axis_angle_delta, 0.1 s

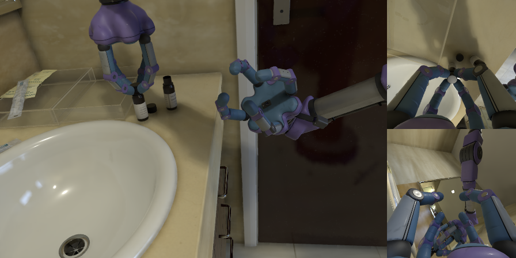R 519 38 909, 0 77 64, 69 -46 55, 60, tips 0 -40 179, 40 0 179, 0 40 179, -40 0 178. L 767 112 889, 0 0 -100, 21 -98 0, 19, tips 0 21 176, 19 0 176, 0 -17 175, -19 0 176. Camera 202 471 1161, 62 -58 -53, -72 -68 -11

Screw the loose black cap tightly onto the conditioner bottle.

right position: 0.0 0.0 0.0; gripper: 6.1; thumb: 0.0 0.0 -0.1; index: 0.0 0.0 0.0; middle: 0.0 0.0 0.0; ring: -0.1 0.0 0.0
left position: 0.0 0.0 -0.8; rotation: 0.34 0.91 0.22 0.1; gripper: 0.3; thumb: 0.0 -1.6 -0.9; index: -2.6 0.0 -1.7; middle: 0.1 2.3 -1.5; ring: 2.4 0.0 -1.5
